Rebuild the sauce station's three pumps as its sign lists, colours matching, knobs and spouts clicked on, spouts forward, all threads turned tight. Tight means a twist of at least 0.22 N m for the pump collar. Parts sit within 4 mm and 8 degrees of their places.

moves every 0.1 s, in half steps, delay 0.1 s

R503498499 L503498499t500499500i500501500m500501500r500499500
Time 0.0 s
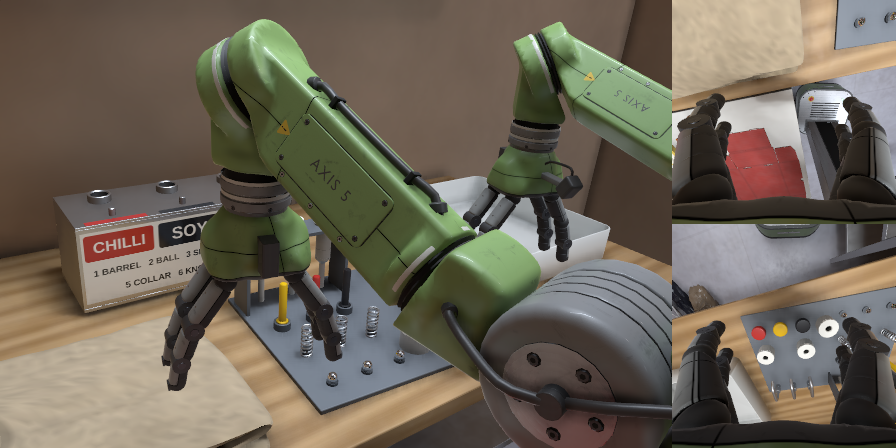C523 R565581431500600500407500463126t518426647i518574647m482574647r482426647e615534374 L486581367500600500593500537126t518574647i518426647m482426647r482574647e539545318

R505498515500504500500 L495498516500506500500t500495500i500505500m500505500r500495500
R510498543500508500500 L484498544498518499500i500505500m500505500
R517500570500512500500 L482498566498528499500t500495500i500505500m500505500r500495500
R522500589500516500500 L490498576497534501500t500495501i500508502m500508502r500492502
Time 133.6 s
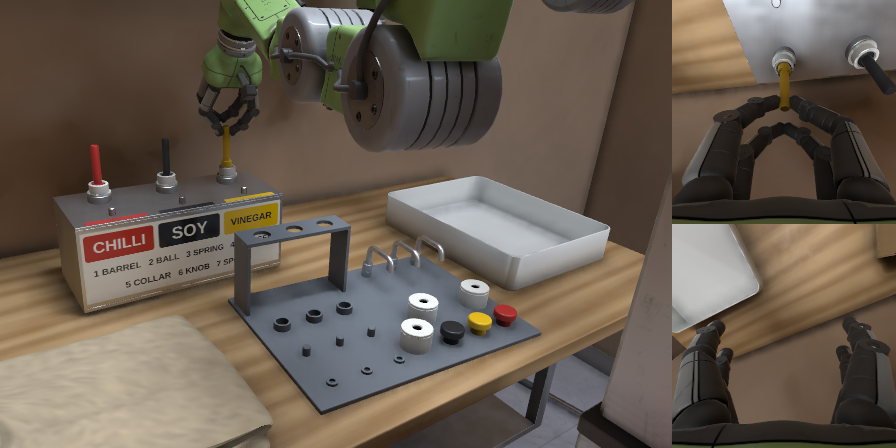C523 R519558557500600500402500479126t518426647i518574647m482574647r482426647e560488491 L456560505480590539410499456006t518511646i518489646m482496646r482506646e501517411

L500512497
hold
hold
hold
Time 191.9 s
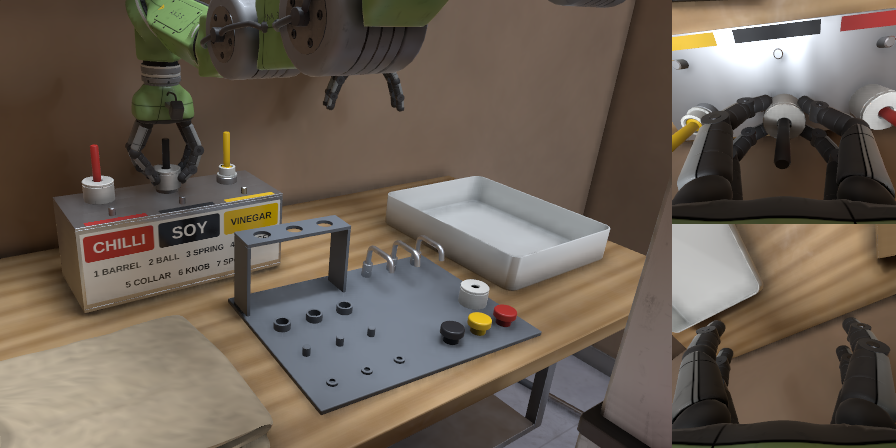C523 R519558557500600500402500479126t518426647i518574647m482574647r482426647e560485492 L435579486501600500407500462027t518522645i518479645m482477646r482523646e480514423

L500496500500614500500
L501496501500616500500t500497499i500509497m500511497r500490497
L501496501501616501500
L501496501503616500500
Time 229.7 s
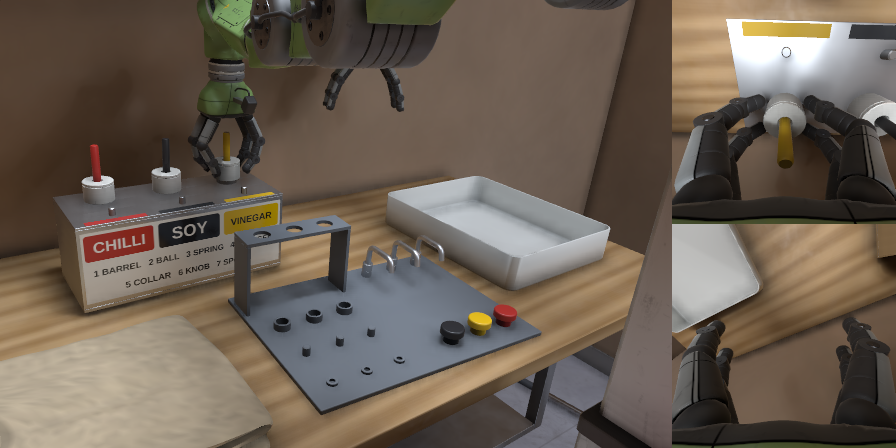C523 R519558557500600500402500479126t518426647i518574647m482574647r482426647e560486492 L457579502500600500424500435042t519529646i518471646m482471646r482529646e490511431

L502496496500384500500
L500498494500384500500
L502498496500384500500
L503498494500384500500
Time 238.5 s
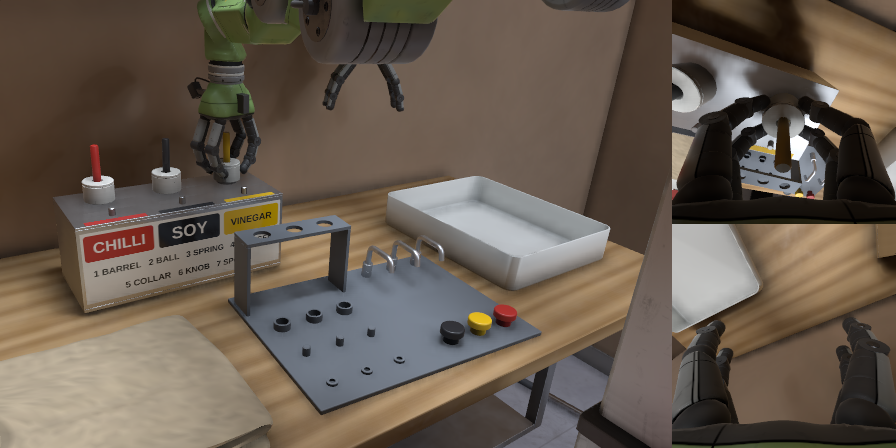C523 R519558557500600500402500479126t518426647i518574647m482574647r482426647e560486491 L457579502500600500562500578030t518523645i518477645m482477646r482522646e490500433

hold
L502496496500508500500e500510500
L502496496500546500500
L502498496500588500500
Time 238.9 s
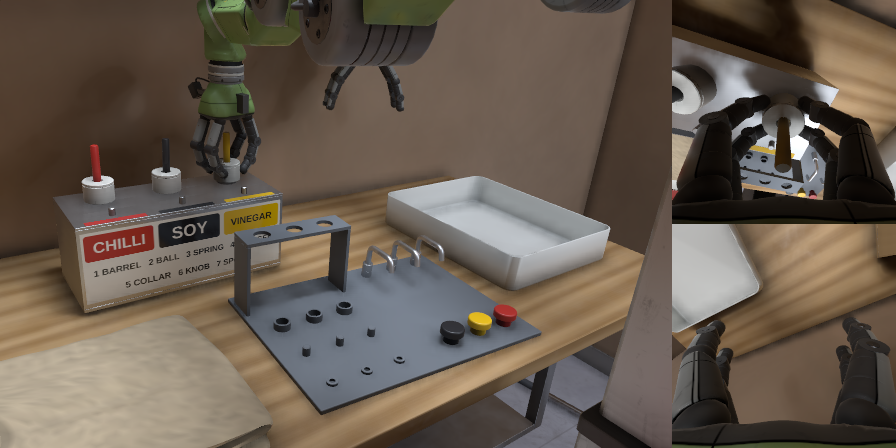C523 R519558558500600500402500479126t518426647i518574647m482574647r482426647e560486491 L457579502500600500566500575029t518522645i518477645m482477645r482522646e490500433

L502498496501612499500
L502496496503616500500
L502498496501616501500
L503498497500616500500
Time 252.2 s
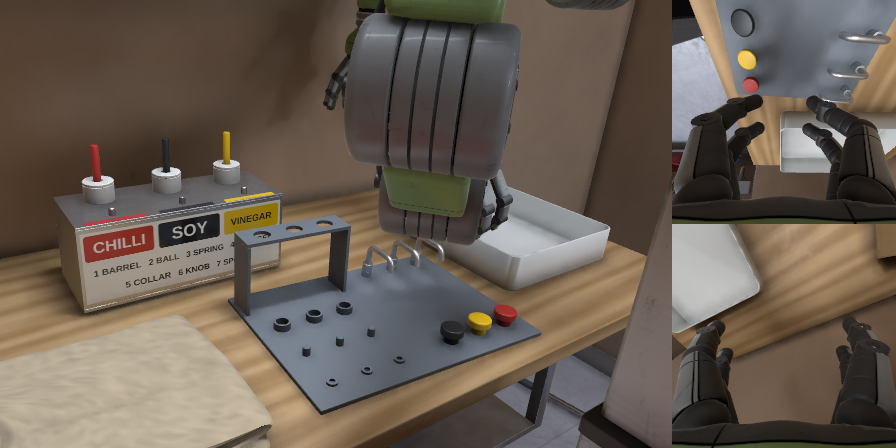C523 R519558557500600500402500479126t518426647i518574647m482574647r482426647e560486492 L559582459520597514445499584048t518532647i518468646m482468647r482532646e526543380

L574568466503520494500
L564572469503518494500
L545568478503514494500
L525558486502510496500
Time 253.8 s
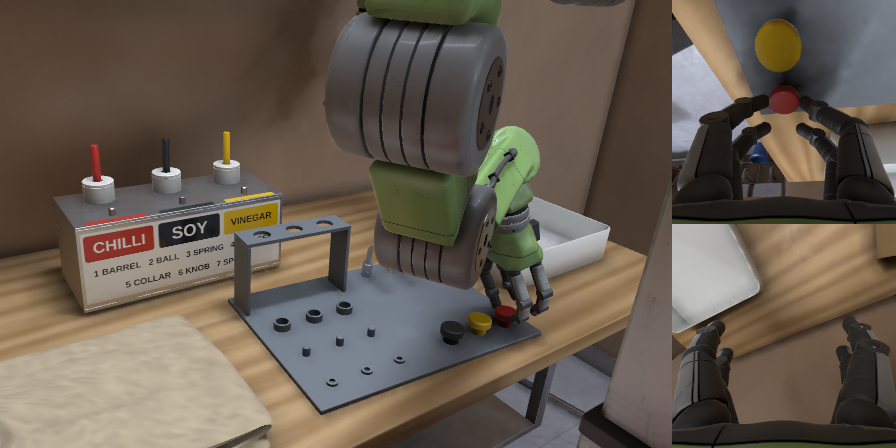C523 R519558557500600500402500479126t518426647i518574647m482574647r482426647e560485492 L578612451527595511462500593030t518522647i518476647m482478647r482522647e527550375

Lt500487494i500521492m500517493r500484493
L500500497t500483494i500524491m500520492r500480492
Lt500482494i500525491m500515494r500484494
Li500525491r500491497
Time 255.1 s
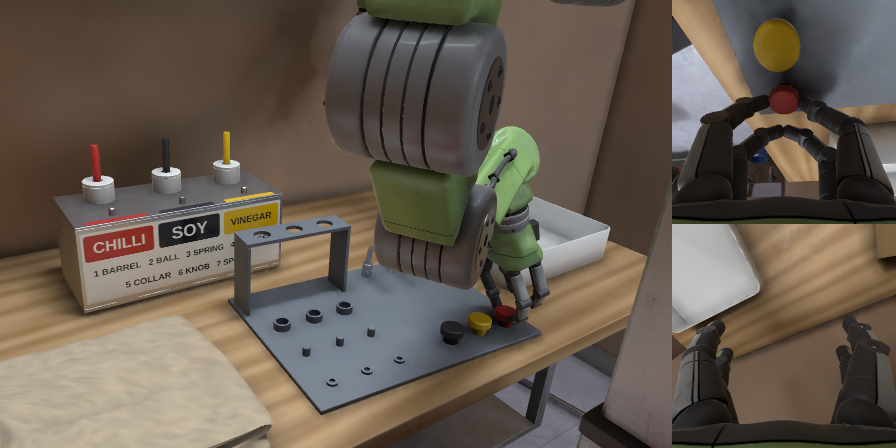C523 R519558557500600500402500479126t518426647i518574647m482574647r482426647e560485492 L578612451527595512462500592028t518521646i518477646m482494641r482506641e527550375

hold
L499480499t500474488i500537482m500519489r500482490
L493458498500498500500t500467483i500545473m500527482r500474482
L474450502500492500500t500467482i500546473r500474482
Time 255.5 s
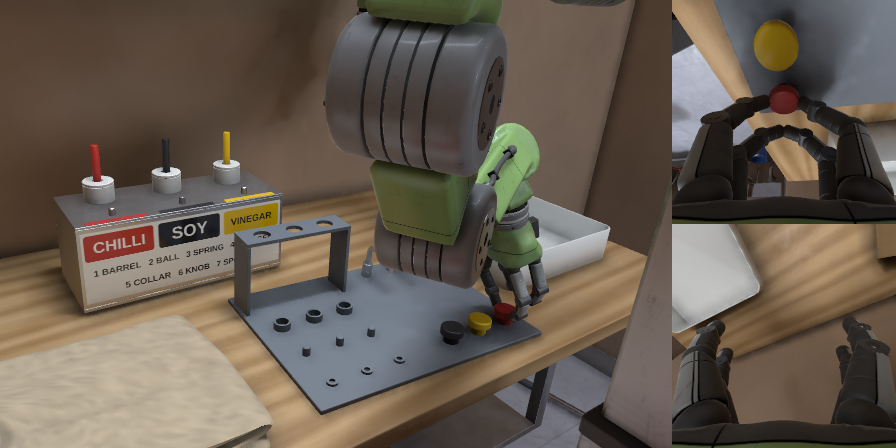C523 R519558557500600500402500479126t518426647i518574647m482574647r482426647e560485492 L578611451527596511462500593027t518521646i518478646m482495641r482505641e527550375

L449456503500488500500t500466482m500527482r500473482
L424456509500484500500t500467483r500474483
L407452511500480500500
L399454513500476500500
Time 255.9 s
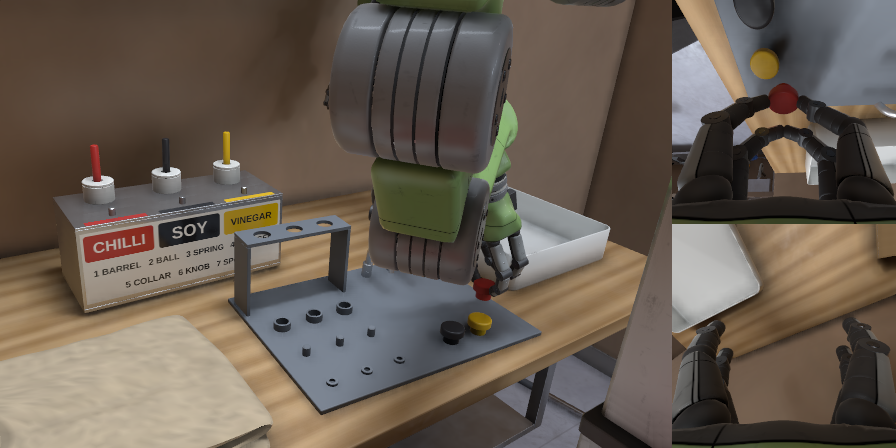C523 R520558557500600500402500479126t518426647i518574647m482574647r482426647e560485492 L568601453527595514455500589026t518520646i518478646m482495641r482505640e524548372

L397454512500474500500
L397456512499474501500i500545474m500526483
L396456513500474503500
L396458513500472503500
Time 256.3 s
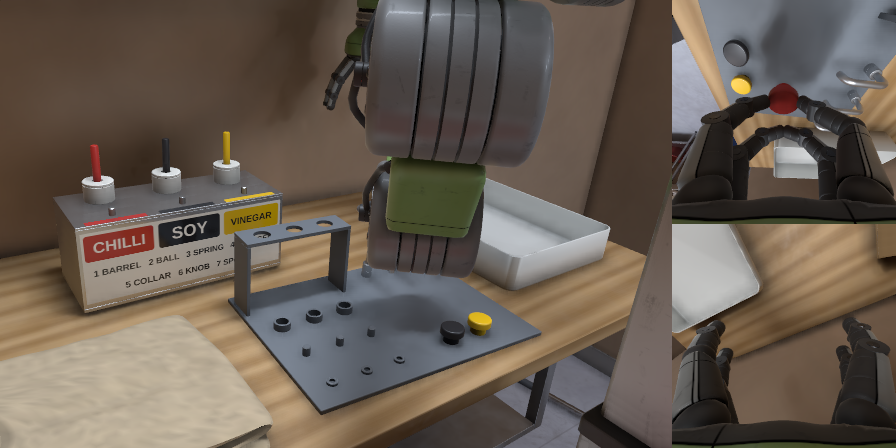C523 R519558557500600500402500479126t518426647i518574647m482574647r482426647e560485492 L544591456524595518438501578026t518520646i518478646m482495641r482505640e522546369

L396458513500470503500
L396458513499470501500
L394458514500470500500
L394460514501470501500
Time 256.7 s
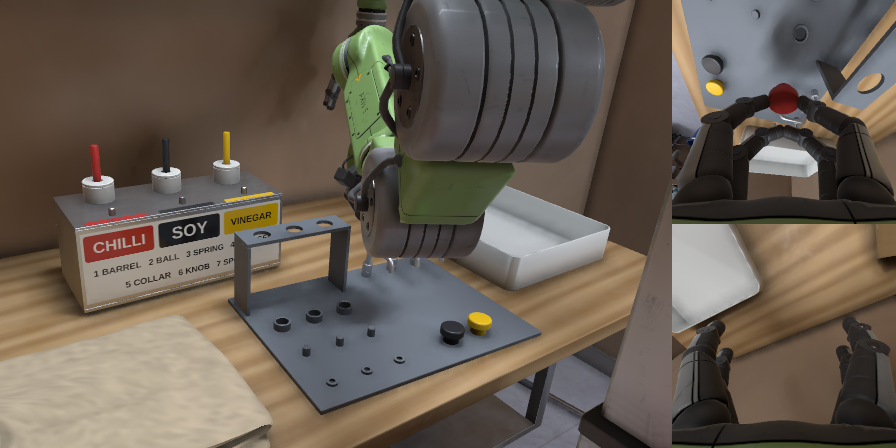C523 R519558557500600500402500479126t518426647i518574647m482574647r482426647e560485492 L522582460520595523423501564026t518520646i518478646m482495641r482505640e521543371

L395460512500470503500
L395460512500470503500
L396460513501470501500
L396460513501470501500
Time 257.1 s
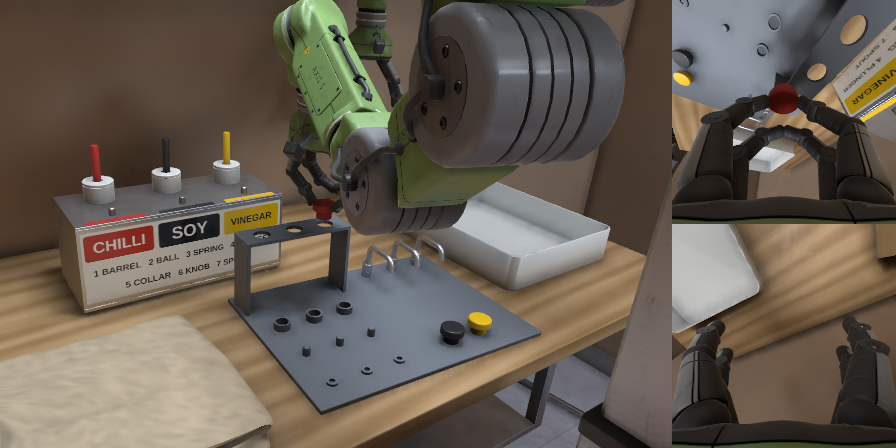C523 R519558557500600500402500479126t518426647i518574647m482574647r482426647e560485492 L500574463514595526411500546026t518520646i518478646m482495641r482505640e518539376

L395462512499470501500
L395462512499470501500
L396462510500470503500
L395462512501470501500
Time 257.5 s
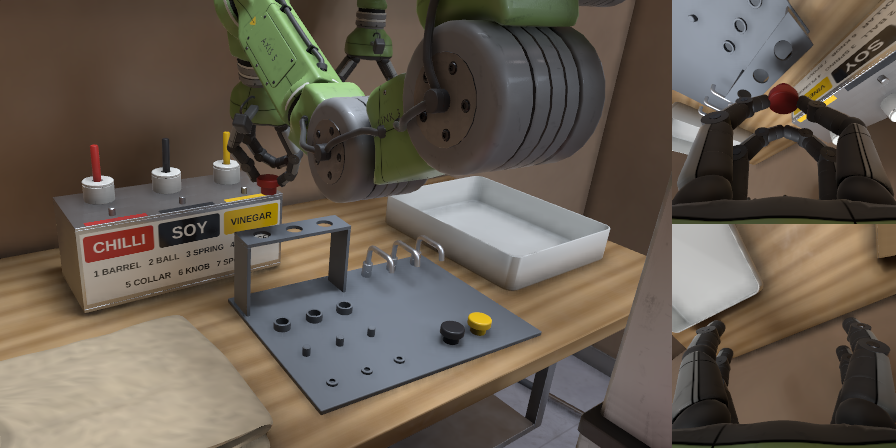C523 R519558557500600500402500479126t518426647i518574647m482574647r482426647e560485492 L480567465509596528404501528026t518520646i518478646m482495641r482505640e511535385

L395464512501470501500
L395464512500472503500
L396466510500472503500t500468484r500475484
L393466510501472501500
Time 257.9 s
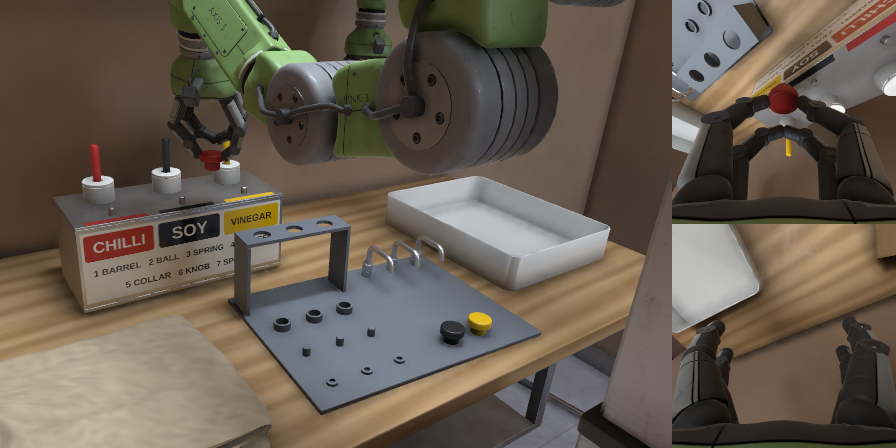C523 R519558557500600500402500479126t518426647i518574647m482574647r482426647e560485492 L455559469502596529400500506026t518520646i518478646m482495641r482505640e500529393

L393468510501472501500
L395470512500474503500
L395472512500476503500
L395478512501476501500
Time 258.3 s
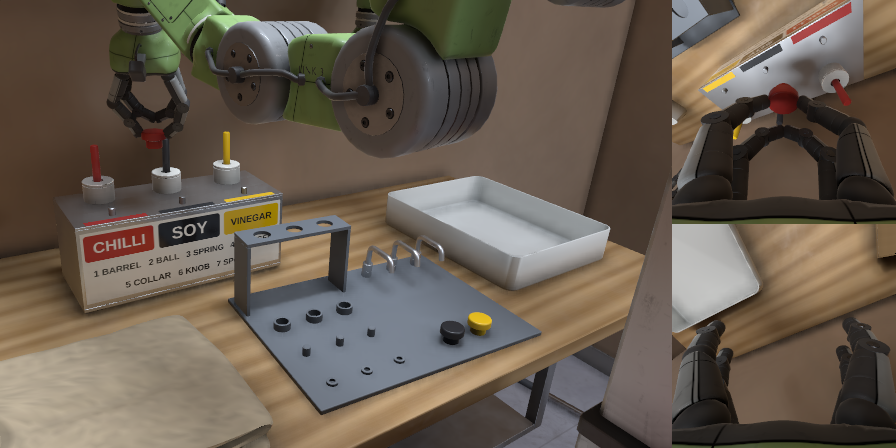C523 R519558557500600500402500479126t518426647i518574647m482574647r482426647e560485492 L432553471496596529401500486026t518520646i518478646m482495641r482505641e488521400

L399484510501478501500
L422500509501482501500
L449510506501488504500
L476512503
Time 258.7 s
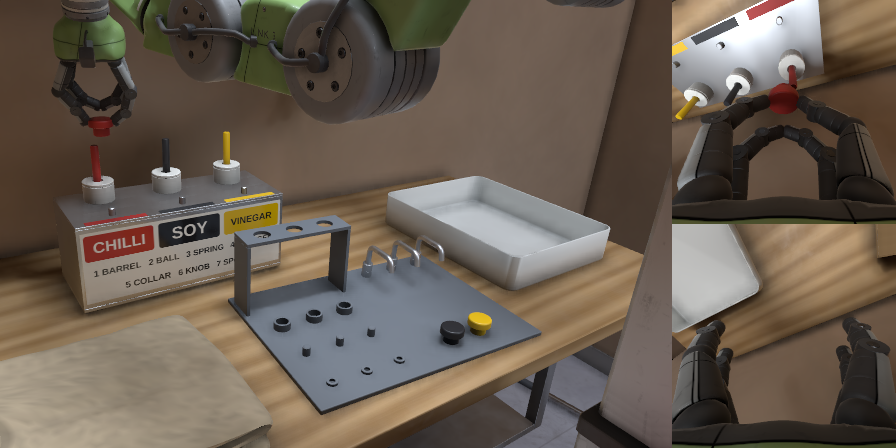C523 R519558557500600500402500479126t518426647i518574647m482574647r482426647e560485492 L414551473493596528404501473026t518520646i518478646m482495641r482505641e475512406

L494504500501498501500
L504498499
hold
L504498499500500503500
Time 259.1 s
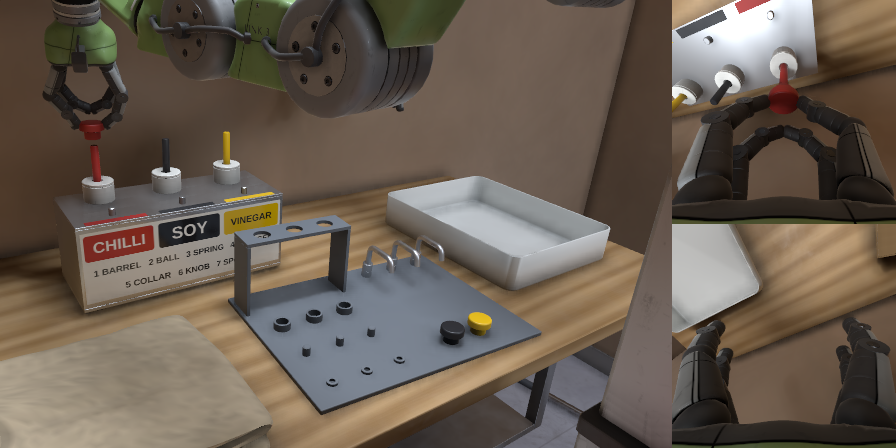C523 R519558557500600500402500479126t518426647i518574647m482574647r482426647e560485492 L411553474492596528404500471026t518520646i518478646m482495641r482505641e473512406

hold
L501504499
L500514500
L499518499
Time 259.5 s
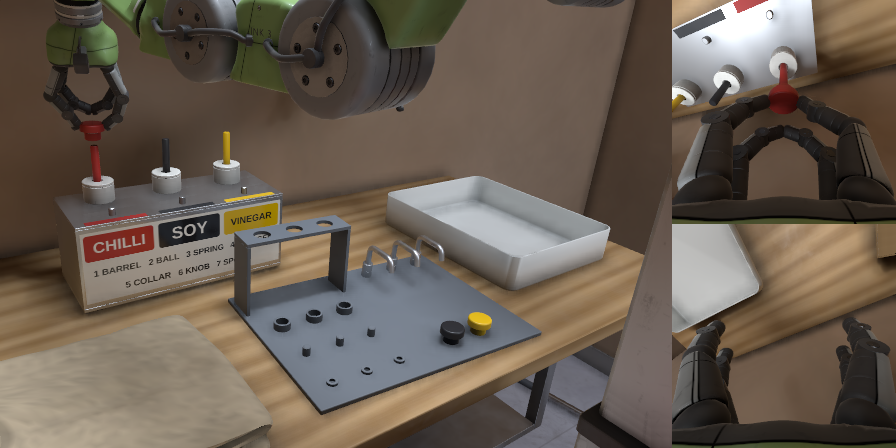C523 R519558557500600500402500479126t518426647i518574647m482574647r482426647e560485492 L410553474491595528404499471026t518520646i518478646m482495641r482505641e473513406

L500518497
L503512497
hold
hold
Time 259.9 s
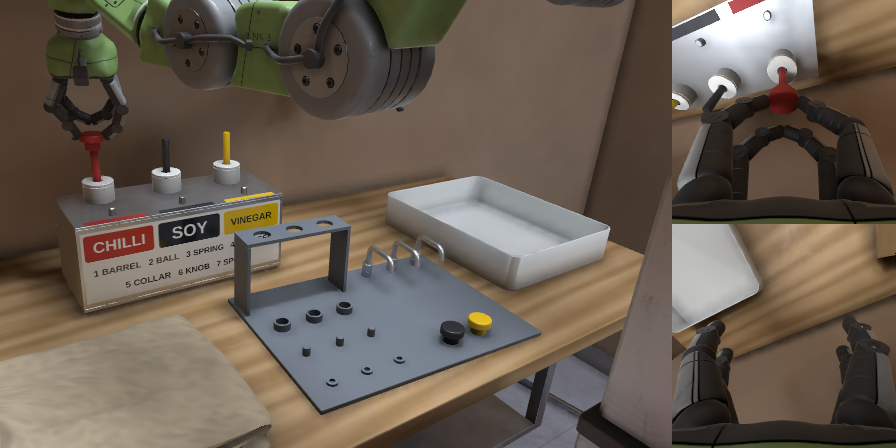C523 R519558557500600500402500479126t518426647i518574647m482574647r482426647e560485492 L410557474491595528404499471026t518520646i518478646m482495641r482505641e474514406

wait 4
L504496499
hold
hold
hold
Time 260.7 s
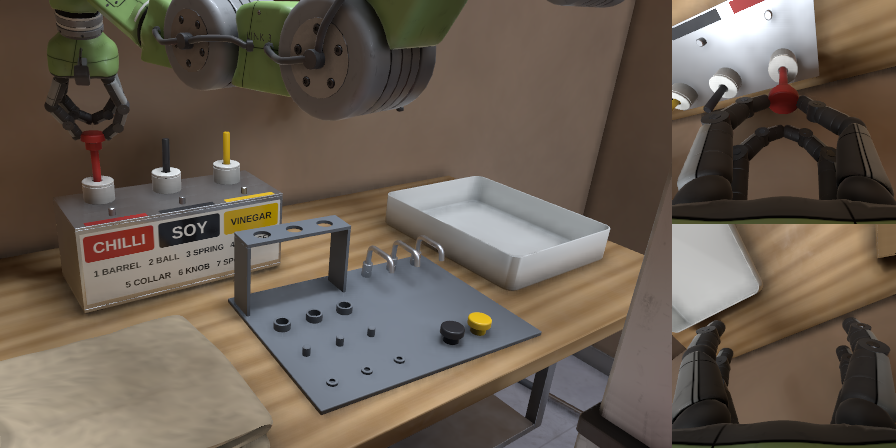C523 R519558557500600500402500479126t518426647i518574647m482574647r482426647e560485492 L410557474491595528404499471026t518520646i518478646m482495641r482505641e474514406

L503510497
L503520497
L502524496
L502524496
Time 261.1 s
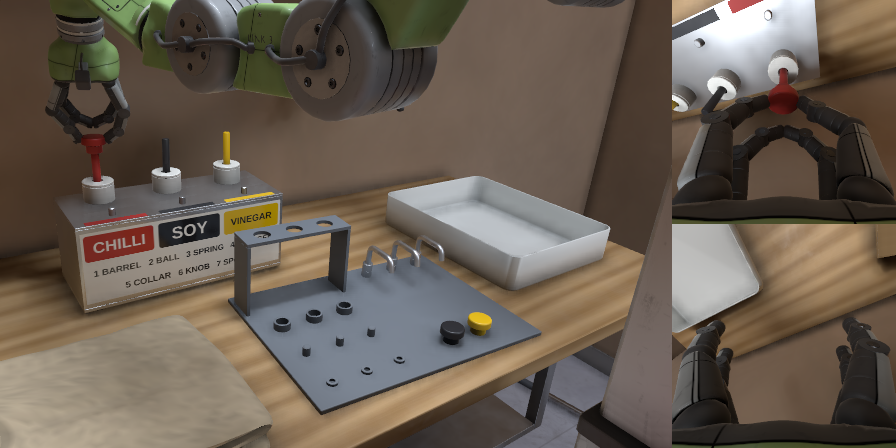C523 R519558557500600500402500479126t518426647i518574647m482574647r482426647e560485492 L410558474490595529404499471027t518520646i518478646m482495641r482505641e474515406

L503528497
L501532499
hold
Lt500467483i500546474r500474483
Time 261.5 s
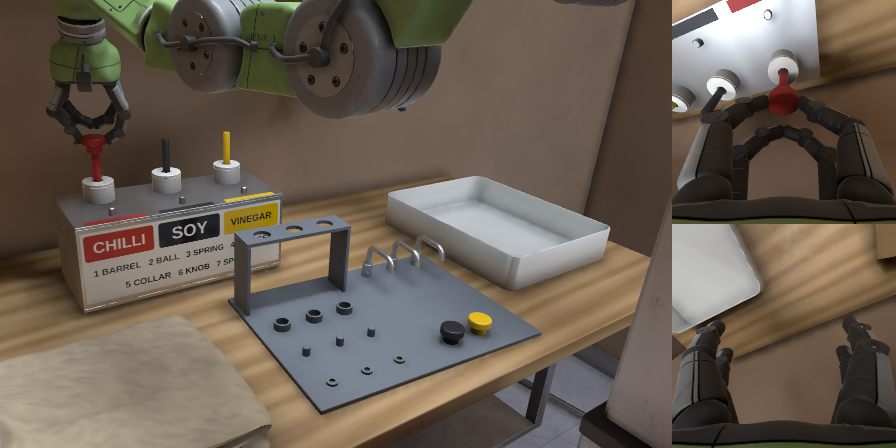C523 R520558557500600500402500479126t518426647i518574647m482574647r482426647e560485492 L411559474490595529404498471027t518520646i518478645m482495641r482505641e474515406

L502520496
L502510496
L502510496
hold
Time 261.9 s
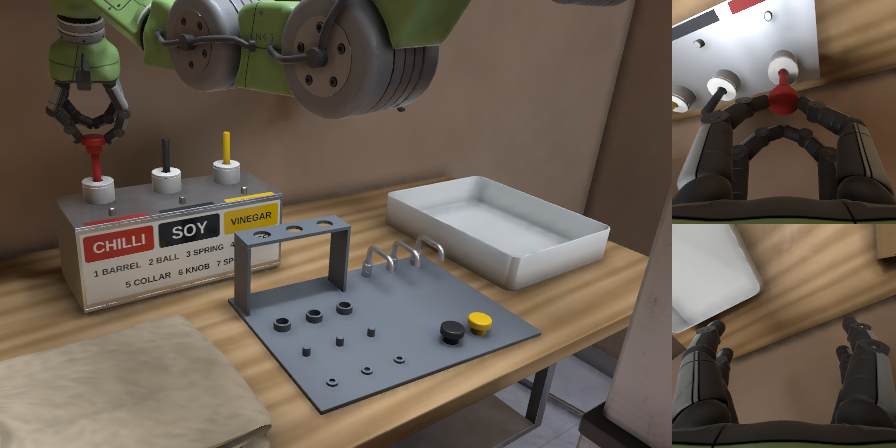C523 R520558557500600500402500479126t518426647i518574647m482574647r482426647e560485492 L411558474490595528404499471026t518520646i518478646m482495641r482505641e474515407

hold
hold
L503502497
L501494499
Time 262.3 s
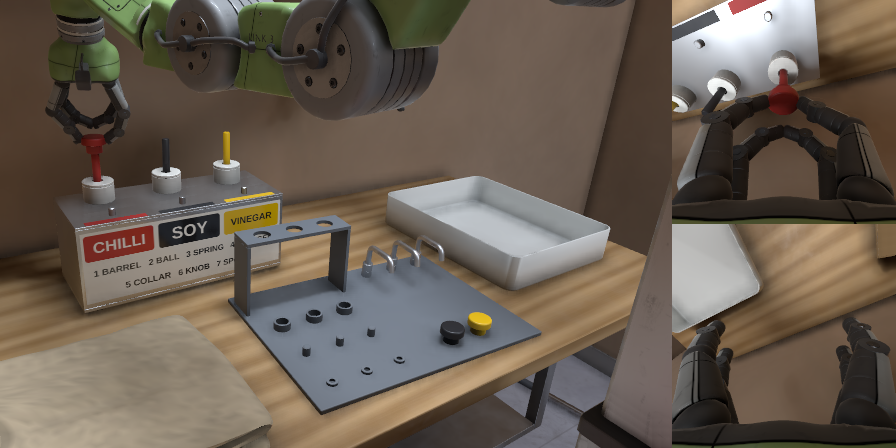C523 R519558557500600500402500479126t518426647i518574647m482574647r482426647e560485492 L411558474490595528404499471026t518520646i518478646m482495641r482505641e474515406

L501492499
L501488499
hold
hold
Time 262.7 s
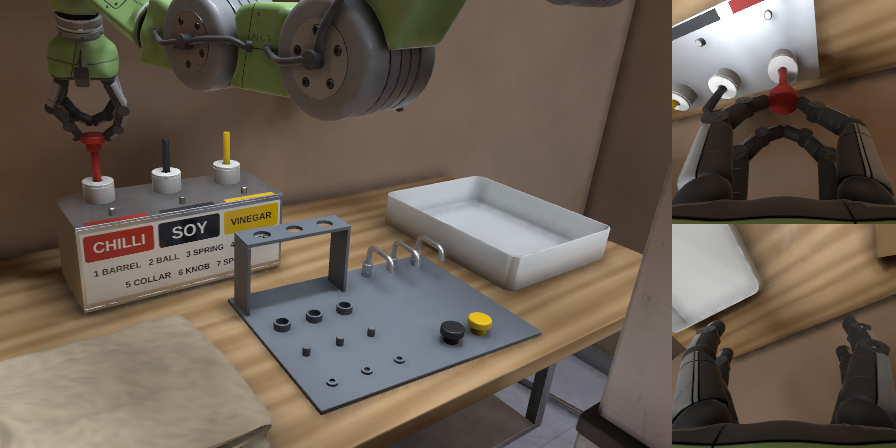C523 R519558558500600500402500479126t518426647i518574647m482574647r482426647e560485492 L410557474491595528404499471026t518520646i518478646m482495641r482505641e474514406

hold
hold
L501512499
L501526499
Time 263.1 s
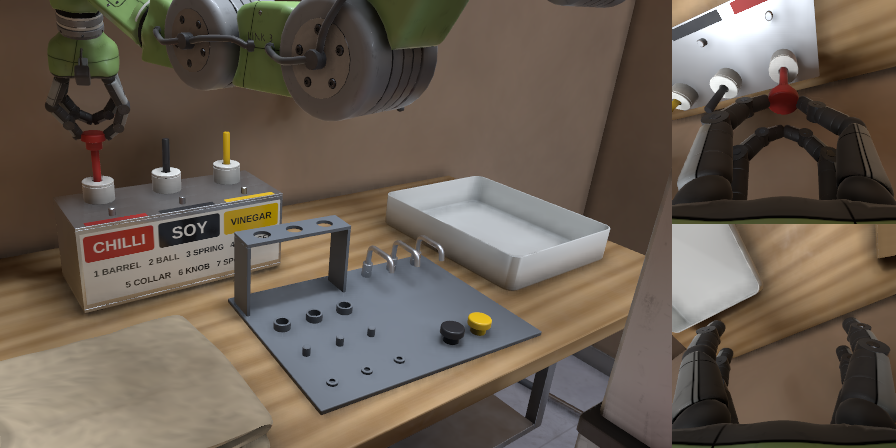C523 R519558557500600500402500479126t518426647i518574647m482574647r482426647e560485492 L411557474491595528404499471026t518520646i518478646m482495641r482505641e474514406

L503530497
L504534496
L502542496
L500546497
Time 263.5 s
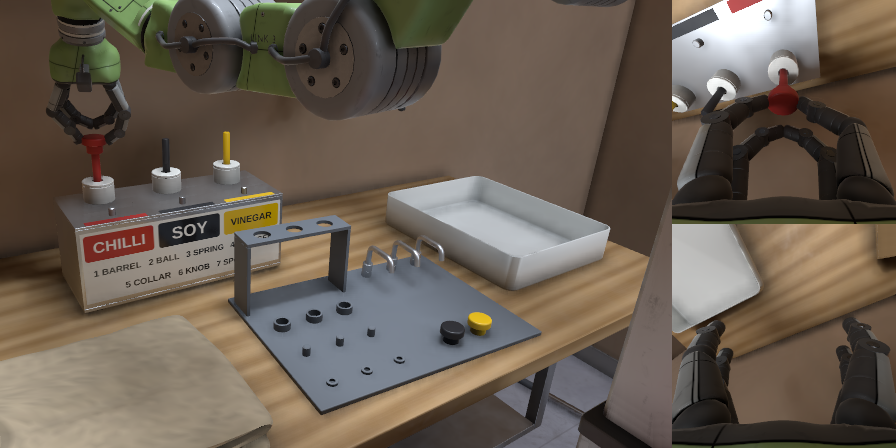C523 R520558557500600500402500479126t518426647i518574647m482574647r482426647e560485492 L411559474490595529404498471026t518520646i518477646m482495641r482505641e474515406

L500544497
L500542497t501466482i500547473m500528481r500472482
L502528496
L502514496i500548472m500528480r500472481
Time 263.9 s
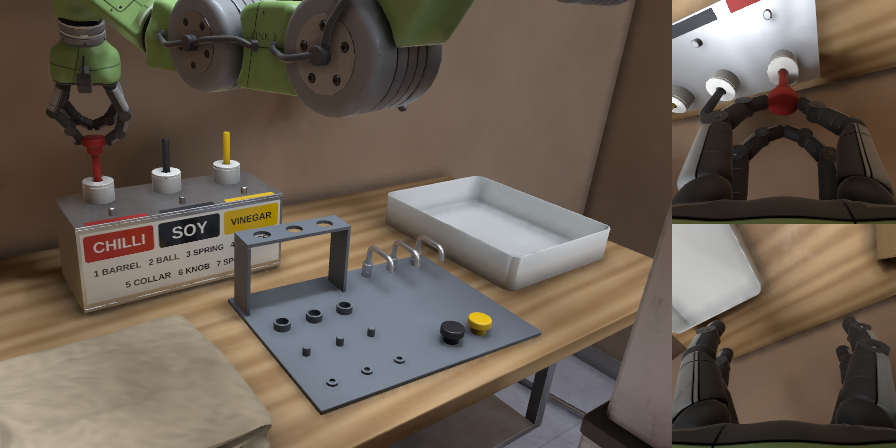C523 R520558557500600500402500479126t518426647i518574647m482574647r482426647e560485492 L411559474490595529404498471026t518520646i518477645m482495641r482505641e473515407

L502512496
L502512496
hold
Li500547473m500528481r500473481
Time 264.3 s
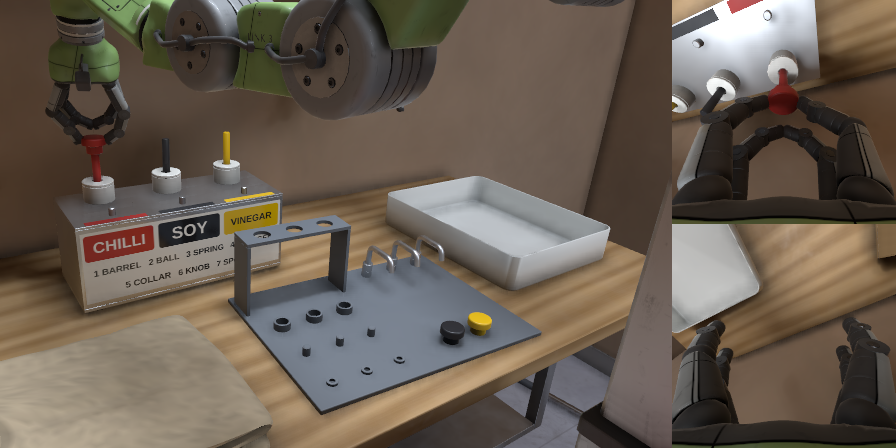C523 R519558557500600500402500479126t518426647i518574647m482574647r482426647e560485492 L410559474490596528404499471026t518520646i518478645m482495641r482505641e474515407

hold
L500504497
L500494497
L501490499t500467483m500527482r500473482
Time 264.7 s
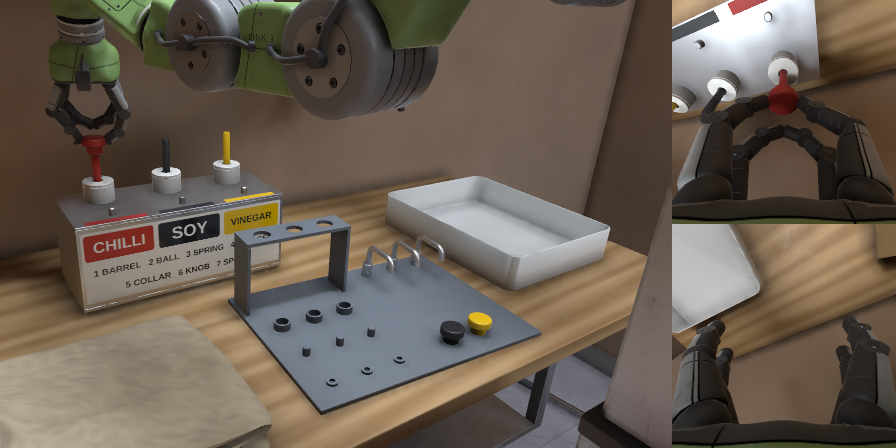C523 R519558557500600500402500479126t518426647i518574647m482574647r482426647e560485492 L411559474491596528404499471026t518520646i518477646m482495641r482505641e474515406

L501488499
Li500546474m500526483r500474483
L504490496
Lt500468483i500545474r500475483
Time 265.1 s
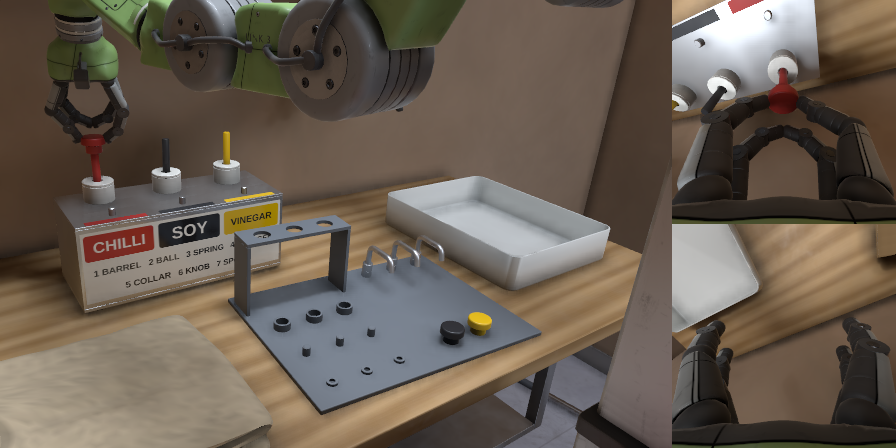C523 R519558558500600500402500479126t518426647i518574647m482574647r482426647e560485492 L410558474491596528404500471026t518520646i518477646m482495641r482505641e474515406

Lt500469484i500545475m500525484r500475484
Lt500476490i500536484m500519489r500481489
L503494497t500491497i500513496m500507497r500493497
L503498497t500501500i500499500m500499500r500501500
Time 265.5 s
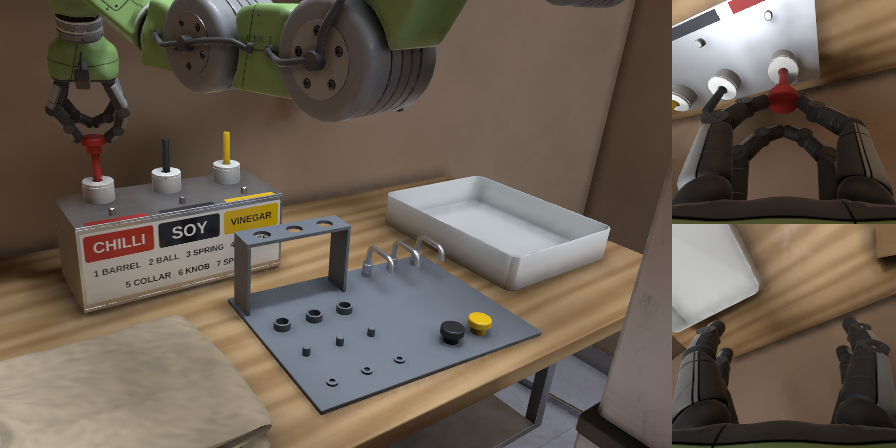C523 R519558557500600500402500479126t518426647i518574647m482574647r482426647e560485492 L410558474491595529404500471027t518520646i518477646m482495641r482505641e474515406

hold
Lt500501500i500499500m500499500r500501500
Lt500502500i500499500m500499500r500501500
Lt500506499i500495499m500492501r500508501
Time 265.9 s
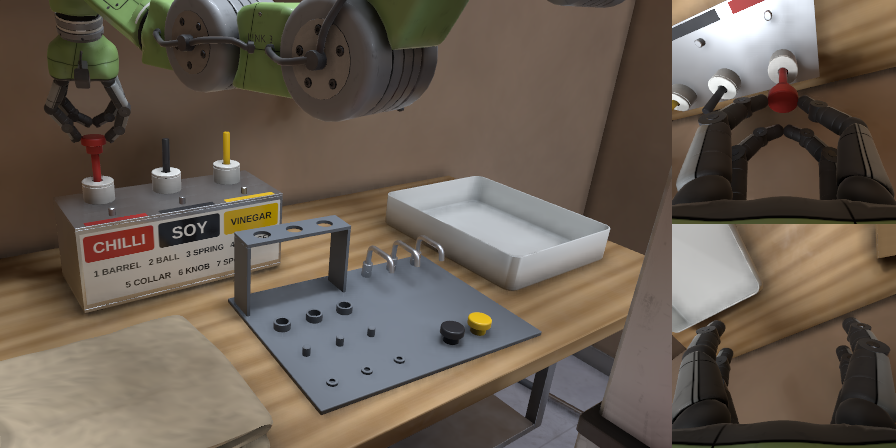C523 R519558557500600500402500479126t518426647i518574647m482574647r482426647e560485492 L410558474490595529404499471032t518522646i518474647m482493642r482507642e474515406

Lt500512500i500490500m500481504r500519504
Lt500508500i500492500m500480504r500520504
L503500497i500497500m500484503r500516503
Li500501500m500491501r500509501
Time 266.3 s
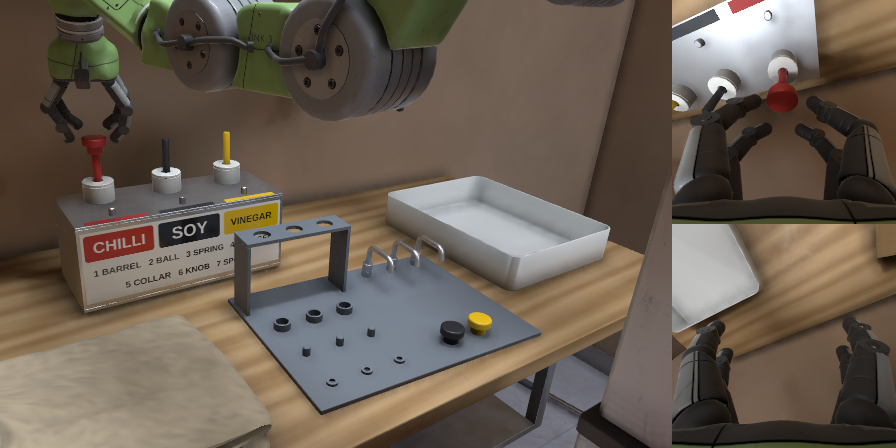C523 R519558557500600500402500479126t518426647i518574647m482574647r482426647e560485492 L410558474491595528404499471050t518532646i518467647m482475645r482524645e474515406

L503500497m500495501r500505501
L503500497
hold
Lm500499500r500501500
hold
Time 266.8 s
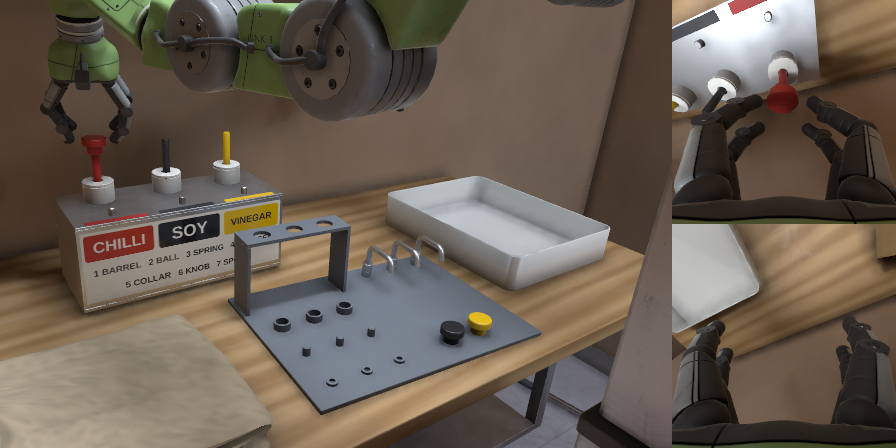C523 R519558557500600500402500479126t518426647i518574647m482574647r482426647e560485492 L410558474491595528404499471048t518532646i518468647m482469647r482531646e474515406

hold
L503476497
L507456496
L522456494500502500500
L542474489501506499500
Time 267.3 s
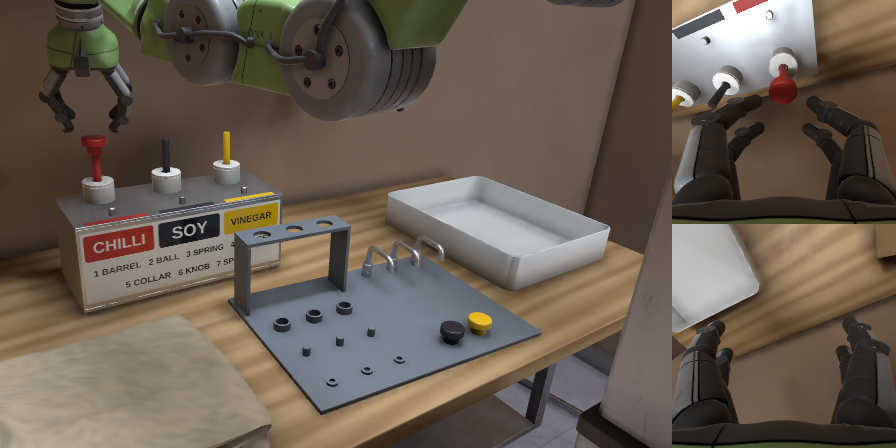C523 R519558557500600500402500479126t518426647i518574647m482574647r482426647e560485492 L411553473490595528404499471048t518532646i518468647m482468647r482532646e474513406

L567490482503508500500
L589502476503510500500
L602512473500512500500
L605516473501512499500
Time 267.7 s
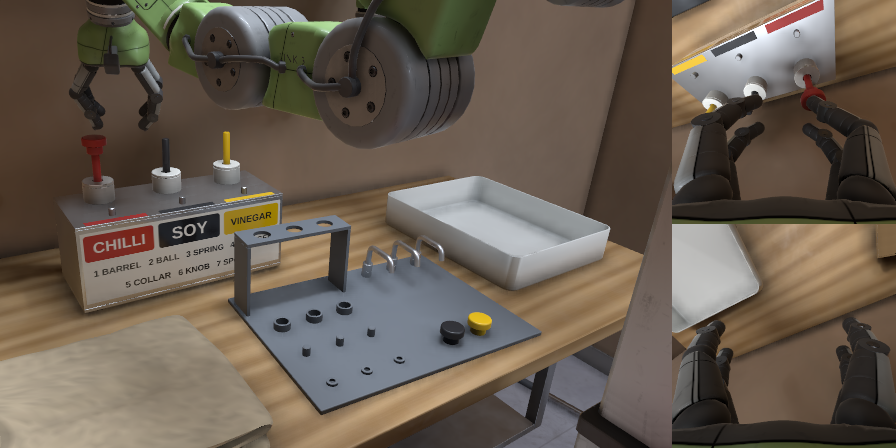C523 R519558557500600500402500479126t518426647i518574647m482574647r482426647e560485492 L426552470492595531403499476048t518532646i518468647m482468647r482532646e482518401

L606522474501514499500
L606528474501514499500
L606530474501514499500
L603530474501514499500
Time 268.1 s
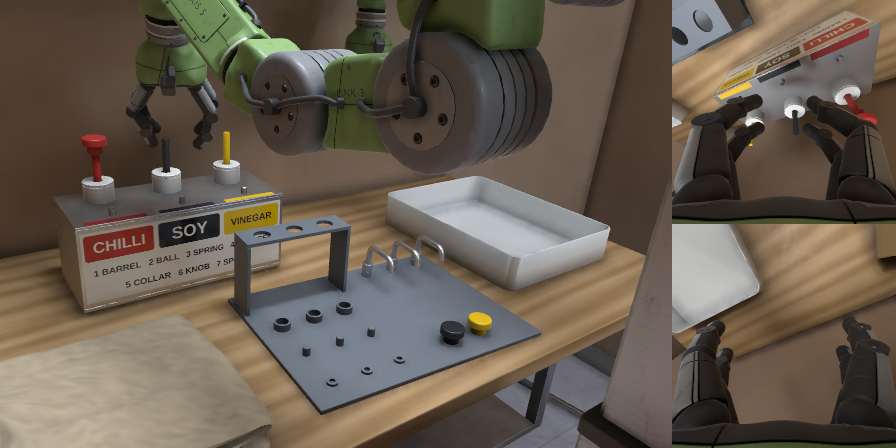C523 R519558557500600500402500479126t518426647i518574647m482574647r482426647e560485492 L447556465494594533401499485048t518532646i518468647m482468647r482532646e497526392

L602532473504516499500
L602534473504516499500
L605534473503516497500
L603534474501516499500
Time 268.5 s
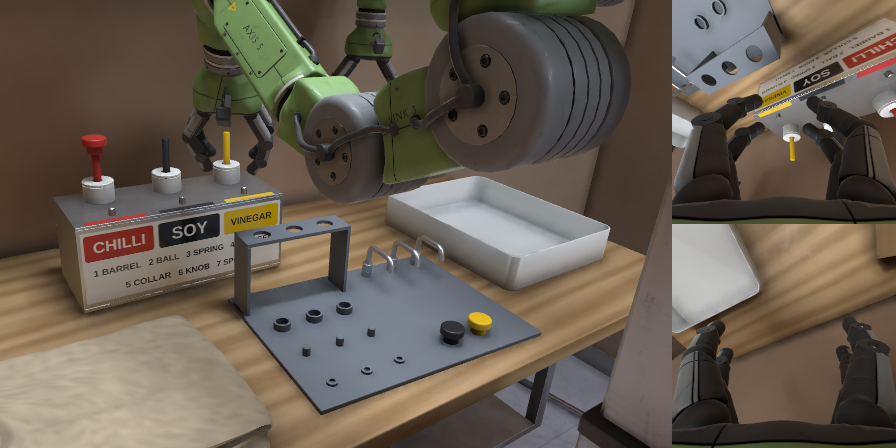C523 R519558557500600500402500479126t518426647i518574647m482574647r482426647e560485492 L468563459497593536400499496048t518532646i518468647m482468647r482532646e510533380

L603536474501516499500
L602538475503516497500
L600540474503516497500
L599540472504518499500
